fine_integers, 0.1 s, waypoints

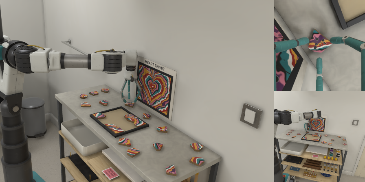R 638 -287 40, 3 0 -100, -40 92 -2, 56, tips 0 -34 200, 30 17 199, -30 17 199. Base. Camera -550 -1445 792, 68 63 -38, 70 -72 6
63827,-28743,4000,-6277,30441,-143,5578,0,-3386,19958,2988,1739,19940,-2986,1717,19940,0,0,0

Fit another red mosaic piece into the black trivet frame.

63870,-28770,2648,-6146,30419,-248,5578,0,-3478,19982,2990,1691,19961,-3019,1750,20006,1,-55,0
